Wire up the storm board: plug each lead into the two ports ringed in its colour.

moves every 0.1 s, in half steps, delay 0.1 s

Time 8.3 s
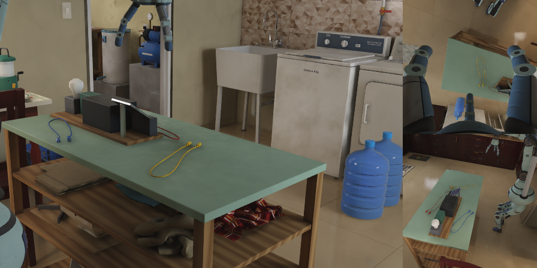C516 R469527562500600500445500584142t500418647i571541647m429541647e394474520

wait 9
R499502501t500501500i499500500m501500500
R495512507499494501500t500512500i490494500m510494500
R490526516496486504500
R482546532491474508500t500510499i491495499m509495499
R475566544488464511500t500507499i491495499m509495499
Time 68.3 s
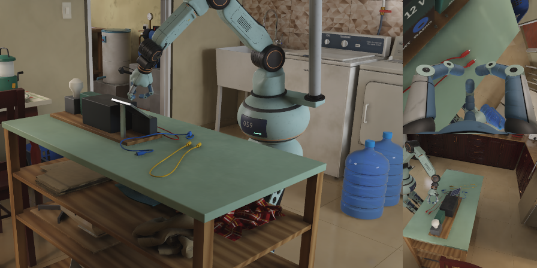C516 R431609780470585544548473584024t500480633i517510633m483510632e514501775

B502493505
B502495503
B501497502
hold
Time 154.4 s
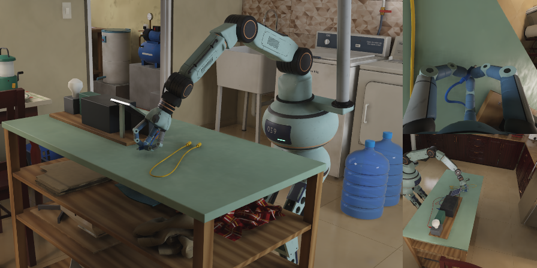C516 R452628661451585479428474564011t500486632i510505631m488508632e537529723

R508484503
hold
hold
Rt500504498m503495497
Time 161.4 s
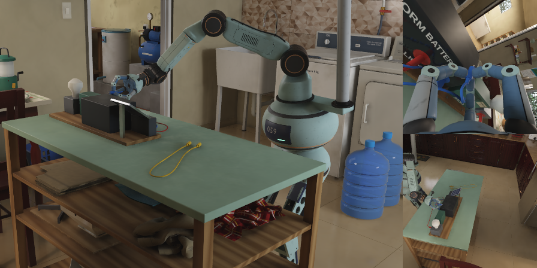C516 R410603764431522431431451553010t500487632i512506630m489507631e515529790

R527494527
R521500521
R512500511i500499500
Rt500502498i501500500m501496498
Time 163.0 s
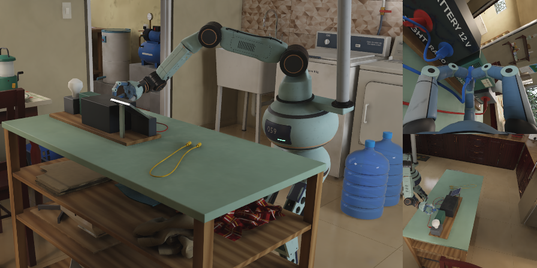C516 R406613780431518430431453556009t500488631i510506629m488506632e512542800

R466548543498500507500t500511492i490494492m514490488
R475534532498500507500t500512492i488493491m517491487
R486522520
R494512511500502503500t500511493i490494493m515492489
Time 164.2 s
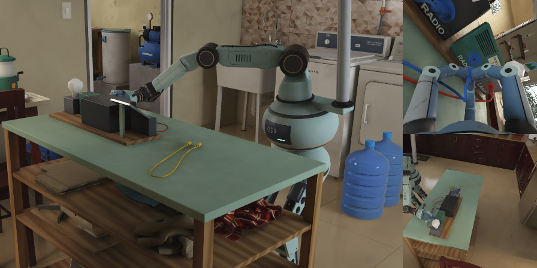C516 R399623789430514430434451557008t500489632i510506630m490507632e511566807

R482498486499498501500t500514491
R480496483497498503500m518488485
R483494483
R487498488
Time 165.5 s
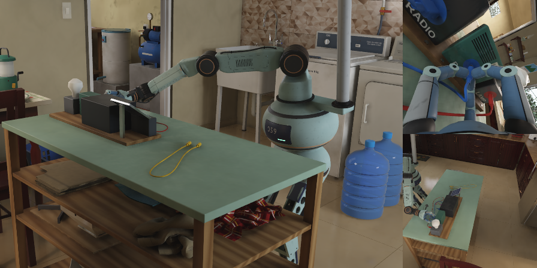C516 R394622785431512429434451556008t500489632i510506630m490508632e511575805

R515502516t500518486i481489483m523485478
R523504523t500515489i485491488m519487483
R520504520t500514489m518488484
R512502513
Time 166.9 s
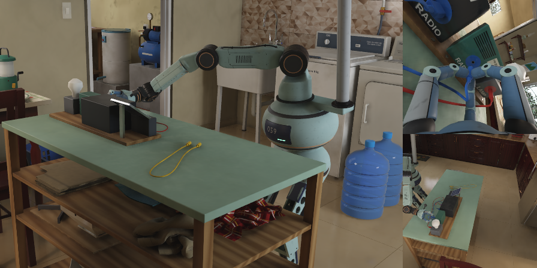C516 R397622787430514430434451557008t500489633i510506630m490508633e511568806

R489498488
R492500491
R495500494
Rt500516488i483490486m520486481
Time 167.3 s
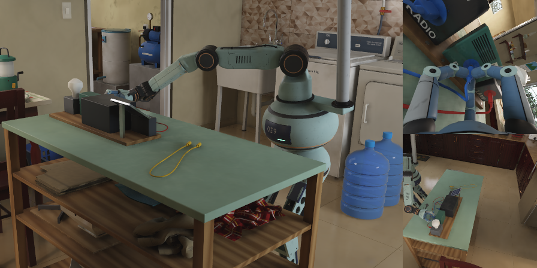C516 R395622785429515431434451557008t500489633i510506630m490508633e510569804

Rt500518486i481489483m522485478
Rt500519484i479488480m524484475
hold
Rt500521483i477487478m526483473
R495500494t500522481i476486476m527483470
R492500491
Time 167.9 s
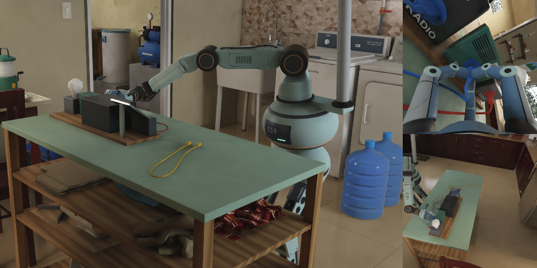C516 R395622785429515431434451557008t500489632i510506630m490508633e510569804

R488498487i476486475
R484498482
R484500482
R486500481
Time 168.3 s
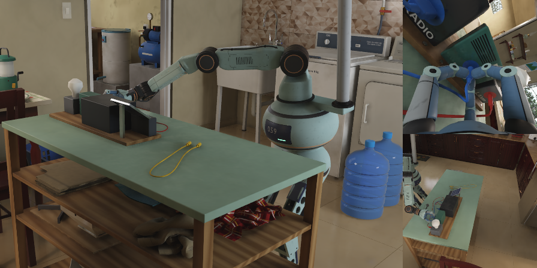C516 R394622784429515431434451557008t500489632i510506630m490508633e510571804

hold
R489500488
hold
hold
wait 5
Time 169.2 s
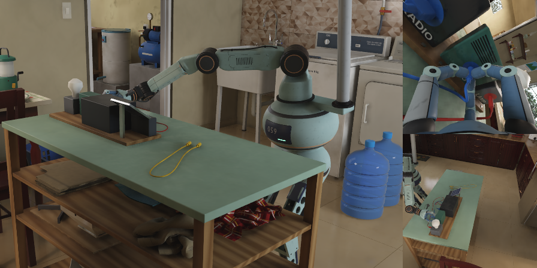C516 R393622783429515431434451557008t500489632i510506630m490508632e510571803

hold
R492500491
R496500496
R499500499
R501500501
R501500501
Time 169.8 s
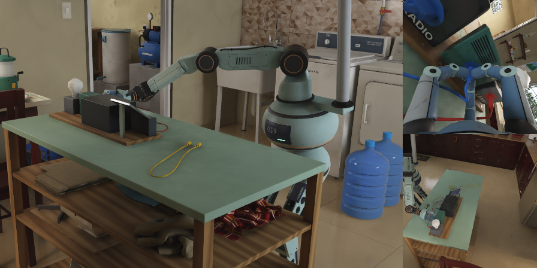C516 R393622783429515431434451557008t500489633i510506630m490508633e510571803

R501500501t500521482i477487478m526483472
Rt500518486i480489483m523485478
Rt500517487i482490485m521486480
hold
hold
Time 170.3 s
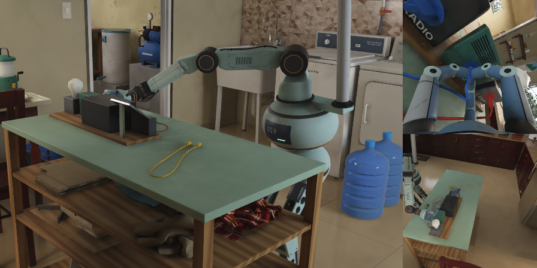C516 R393622783429515431434451557008t500489633i510506631m490508633e510570804

hold
R501502504
hold
Rt500519484i479488480m524484476
Rt500521482i477487477m526483472
Rt500522480i475486474m528482469
Rt500520482i477487477m525483472
Rt500508491i488493489m514490486
Rt500494498i503502499m497499497
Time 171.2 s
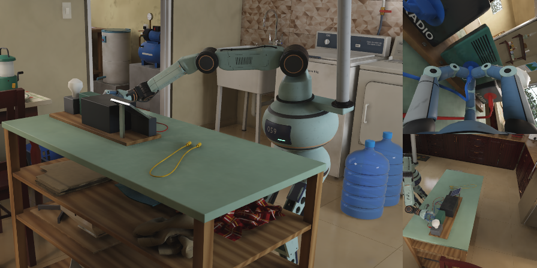C516 R393622783429514431434451557008t500490633i510506631m490508633e510571804

Rt500489500i509505502m491503500
R503500503t500488501i510507502m489504500
Rt500492501
Rt500498500i503502501m497502500
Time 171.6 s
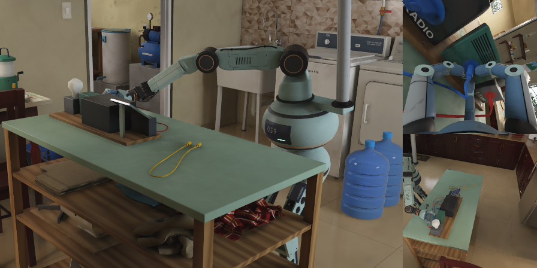C516 R394622784429515431434451557023t500480632i517509632m483510632e510571804

hold
R500496500i499500500
R501488501
R503474503m501499500
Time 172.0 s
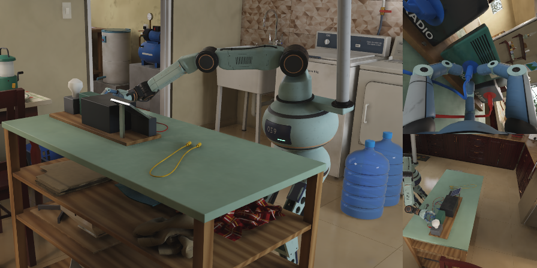C516 R394622784429515431434451557030t500477632i520511633m480512632e510570804

R505460506501500499500
R508450509507500493500
R513444515515498484500
R520444520526496472500
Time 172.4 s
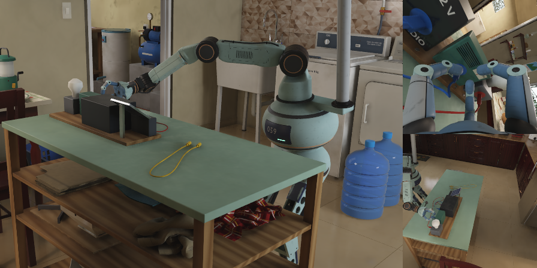C516 R395612786430520431432451555029t500478632i519512632m481511632e510559804

R528442526538494461500
R531444532542496457500
R527446537544500456500
R521456535539502463500
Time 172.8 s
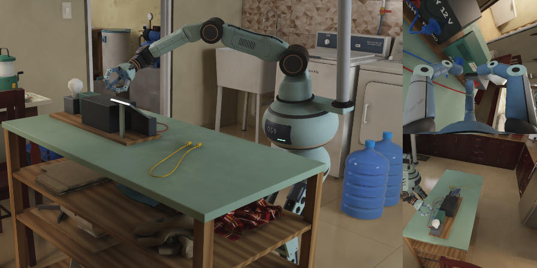C516 R402601792443556440418459540029t500478632i519511632m481511632e514538803

R512470529528502475500
R506484516516502485500
R502494506
hold
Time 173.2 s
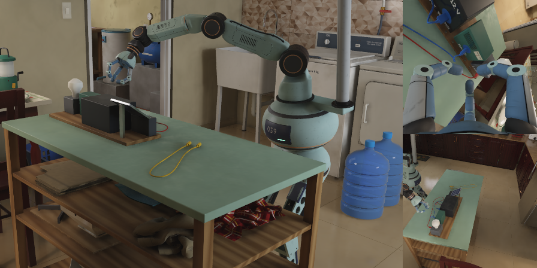C516 R404596798452574453413466535029t500478632i519511632m481511632e516532801

hold
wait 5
R500500497
hold
R500500500
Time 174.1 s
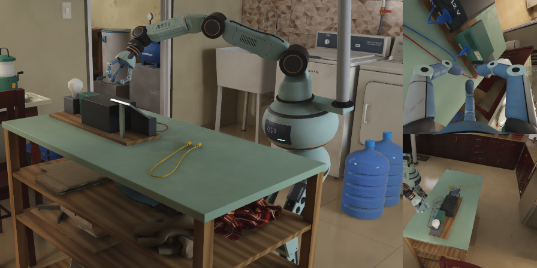C516 R404596797452574453413466535029t500478632i519511632m481511632e516532801

hold
R501500499501498499500
R510494494504492499500t500504498i495496497m505497497
R523486487508484501500t500503500i498498500m502499500
R543478476517472501500t500505497i493496496m507496496
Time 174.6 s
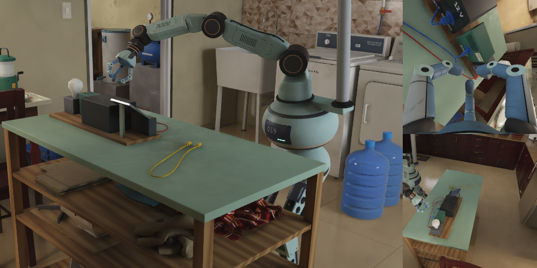C516 R406595796455575452411466531024t500480631i517510631m483509631e516532801

R561472460523460499500t500499501i501501501m499501501
R577472442526448499500t500499502m498501502
R588476433528436499500t500498502m497502503
R590482423528428499500
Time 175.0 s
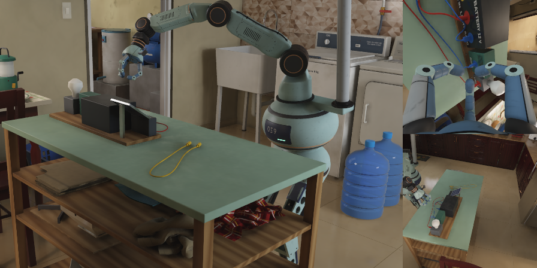C516 R418590788467582453407463501022t500480632i516509631m484509631e520519795

R589490419527426497500
R585496415524424497500i500500501
R582502412520420496500
R578508410517418495500
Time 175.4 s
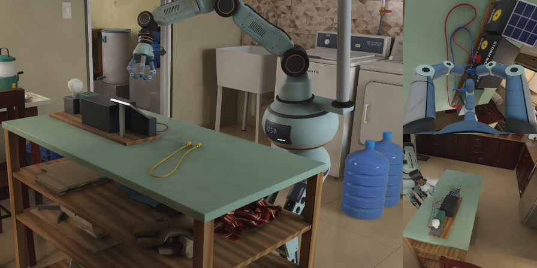C516 R439588771492591459423469445024t500480633i517510632m483510633e527509784

R575512407514416495500
R572516404513414494500
R569520406512416492500
R564524409509418492500
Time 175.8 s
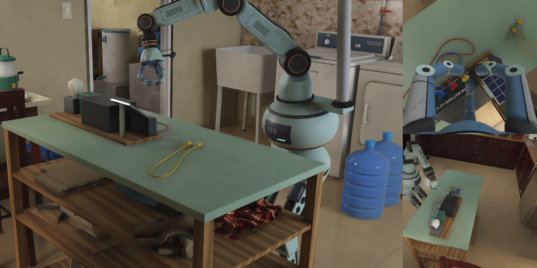C516 R458591748520595476479480404024t500480633i517510633m483510633e529507771

R562526407508418491500
R560528407506418489500
R557530407506418489500
R555536408506418489500
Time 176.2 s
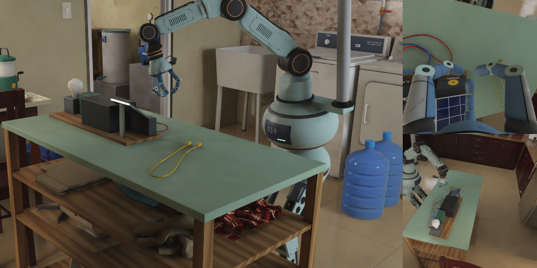C516 R470596731533594496532485407024t500480633i517510633m483510633e529511756

R553540405505418488500
R550546402507418486500
R543550403507420486500
R536558404505422488500
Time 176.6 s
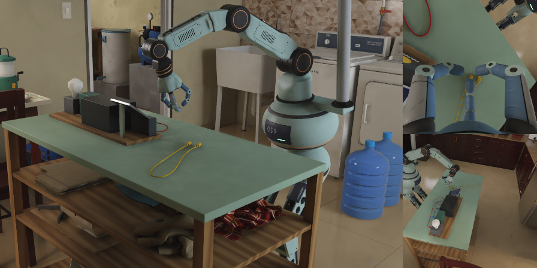C516 R482605711536590524580483443024t500480633i517510633m483510633e531521738

R528564405504426489500
R522564416505434490500
R515556433505448493500
R508544455502462496500
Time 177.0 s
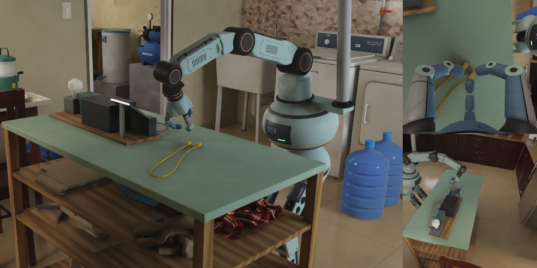C516 R488618692525586545597476493024t500480633i517510633m483510633e535541720

R502528475501478499500
R499514487500490500500
R499506496
hold
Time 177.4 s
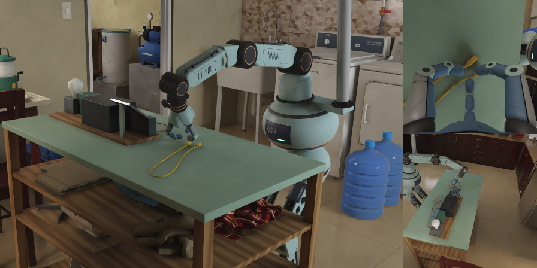C516 R489625685517585550596474513024t500480633i517510633m483510633e537552714

R500500500500500500500
hold
hold
R502508506
R505516514
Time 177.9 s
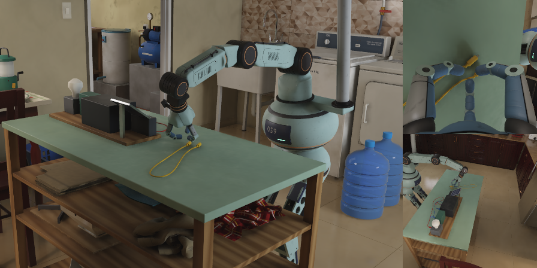C516 R489625685517585550596474513024t500480633i517510633m483510633e537552714

R507522523500498500500
R511528528
R511528528
R507526520
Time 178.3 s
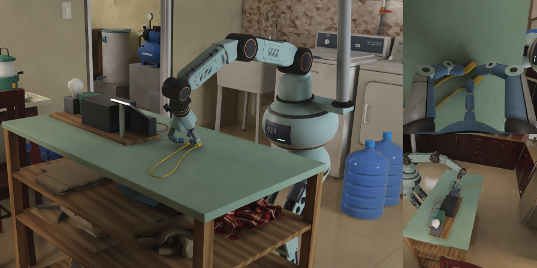C516 R491630689516585551595473514024t500480633i517510633m483510633e537546716

R504518510
R504512504
hold
hold
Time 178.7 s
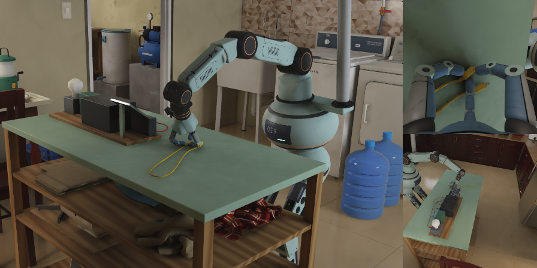C516 R492633692517585550595473513023t500480633i517510633m485509632e537544717

Rm498501501
Rt500505500i495497500m503498501
hold
Rt500505500i495497500m503498501
R500502500t500504500i496498499m503498500
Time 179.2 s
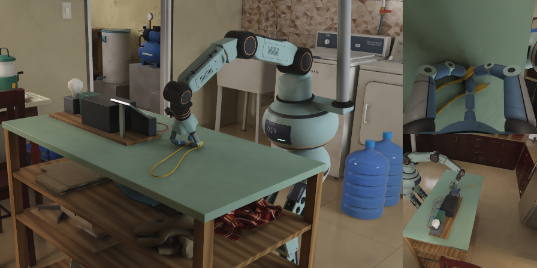C516 R492634692517585550595473513017t500483633i514508633m487508632e537544717

Rt500500499i499499499m501499500
Rt500502498i496497497m504497497
Rt500503498i495497497m505496497
hold
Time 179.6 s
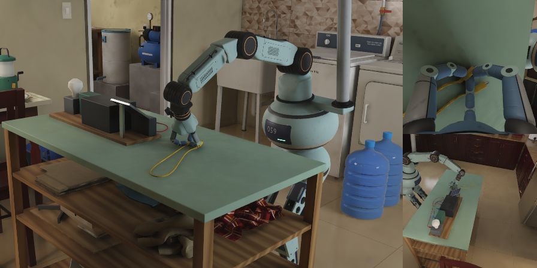C516 R492634692516585551595474513013t500485632i512507632m488508633e537544716

R499498499t500504498i496498498m506496496
R500492497t500505497i496498498
R499480493t500504498i497499500
R495466486i499500501m504496497
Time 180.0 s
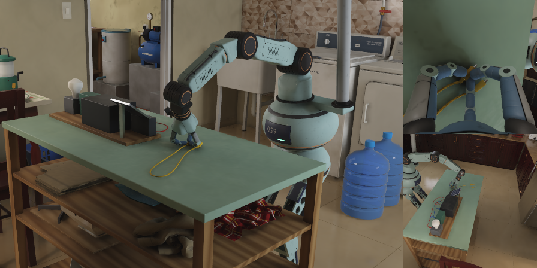C516 R492633692516585551595473513009t500485632i508505629m489508633e537544716

R493464483i500500501
R494468484
R498478489
hold
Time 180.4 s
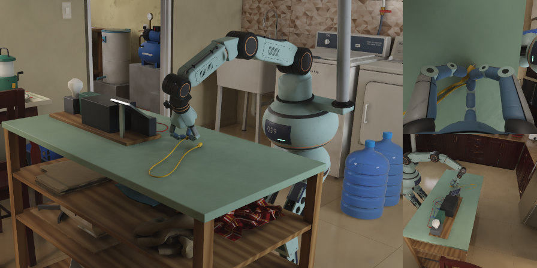C516 R491626689516585551596474514008t500485633i506504630m490508633e538544716

R499498499
hold
hold
hold
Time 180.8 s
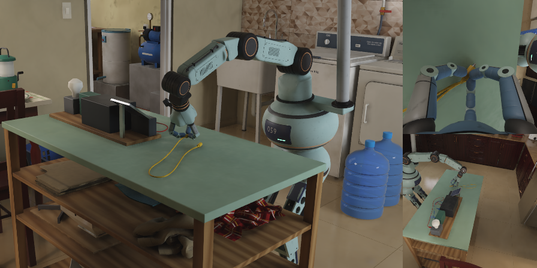C516 R491624688516585551595474513008t500485633i506504630m490508633e538544716

R498492510497510503500i499499500m505495496
R497482521494522502500
R493470538491538505500t500505497
R488462550488554508500i499500499
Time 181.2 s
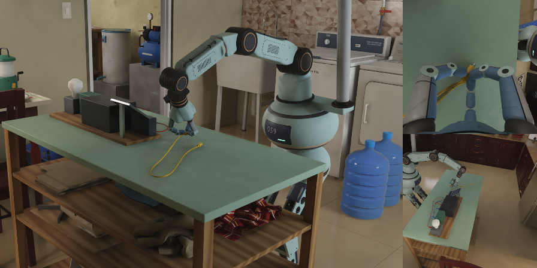C516 R490622691521586546597475503008t500485633i507504630m490508633e537540718

R483454563485570510500i498499499m505494496
R479450570484580512500
R472452571485586510500
R466458567487584509500i499500500m504494496
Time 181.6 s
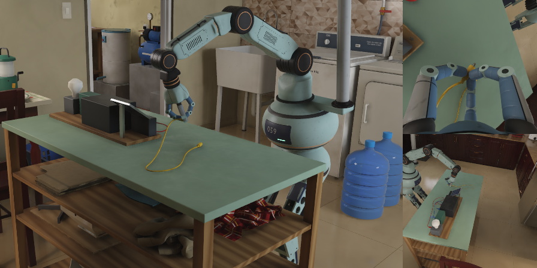C516 R487612704532593521586481453007t500485633i506503629m490509633e534522733

R461464564488584511500
R456466563488586511500
R452468561488586508500
R450472558488584505500m505493495
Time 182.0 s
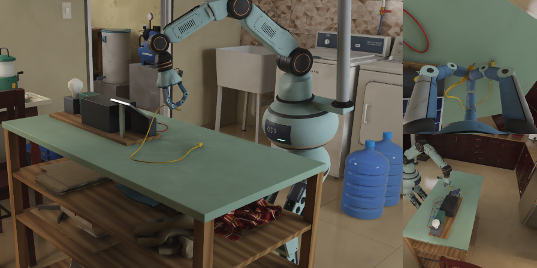C516 R478604717528596491542480411007t500485633i506504629m490509633e534509749

R448476556487586503500t500506496i498499499m506493494
R447480555486584502500
R443482553484584500500
R439484552484584500500
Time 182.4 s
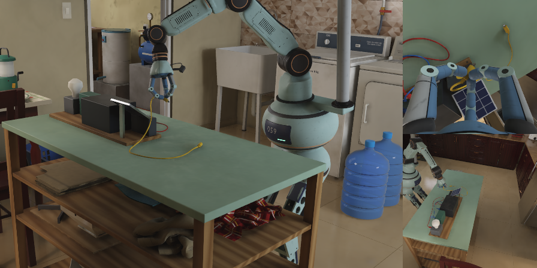C516 R465599729513594468480471407007t500485633i506503629m490509633e534503761

R435486550483586496500
R432490547480586496500
R429496544479582494500
R427498541476582494500
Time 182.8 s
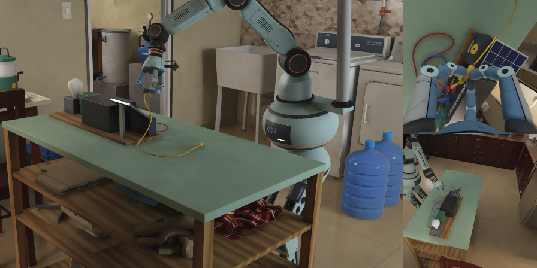C516 R452597738492589456433462436007t500485633i506503629m491509633e534501769

R423502536473582494500
R420506533472580493500
R426510528472572493500
R439510522475560493500
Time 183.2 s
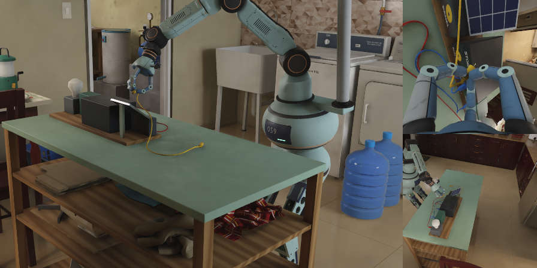C516 R432597747465580452408462503007t500485633i506503629m490509633e531504774

R458510513480542496500
R471506507487526498500i498500500m506492493
R486504502494514500500i500501501m504492495
R494502500t500505497i501501502m503493496
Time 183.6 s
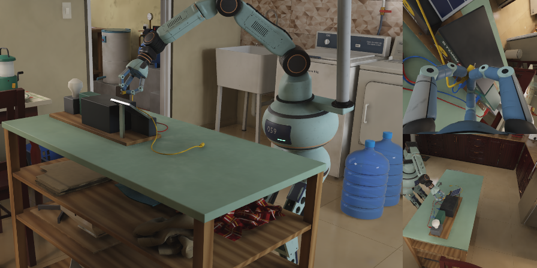C516 R423599750454576453412468534007t500485633i506503629m490508633e527508775

hold
hold
hold
hold
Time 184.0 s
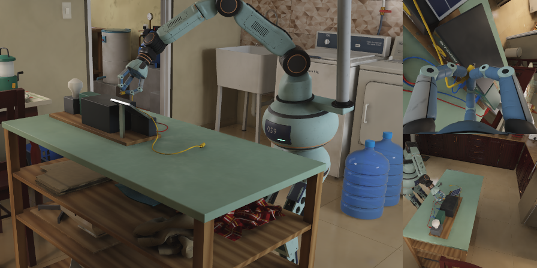C516 R423599750454576454412467535008t500485633i507504630m490508633e527508775

hold
hold
hold
Rt500504497
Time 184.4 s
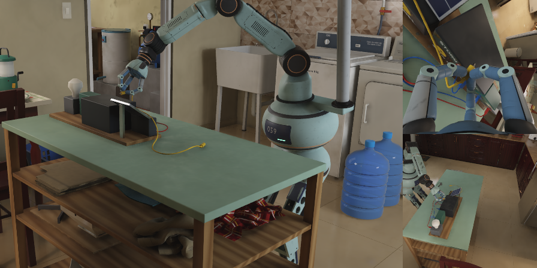C516 R423599750454576454412467534008t500485633i507504630m490508633e527508775

R497504497503500495500
R493512493511498488500
R492518491514498485500i499500500m503494496
R495518497510500491500
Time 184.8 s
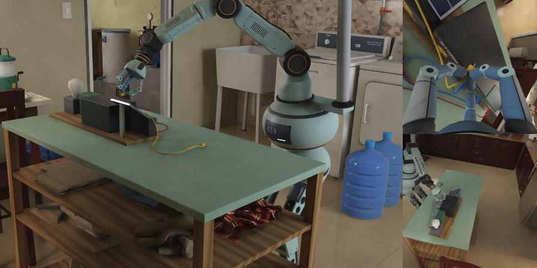C516 R423600749457579456410470533008t500485633i507504630m490508633e526510774

R499512499501500499500t500503498m502497498
R501508499493500507500t500501500i500500501m501500500
R501510501487500512500t500498500i502501501m499501500
R501512501485500516500t500495500i504502501m497502500
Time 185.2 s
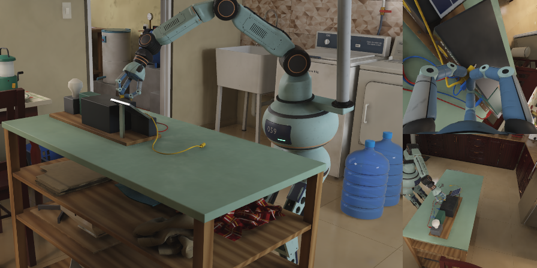C516 R422603749458579456410470532008t500485633i507505630m490508633e525512774

R501514501483500517500t500494500i508504501m494503500
R501514501485500516500t500497500i509504503m494502500
R500512503489500512500t500507499i504501503m503495499
R500506503494500505500t500507499i502501502m504496499
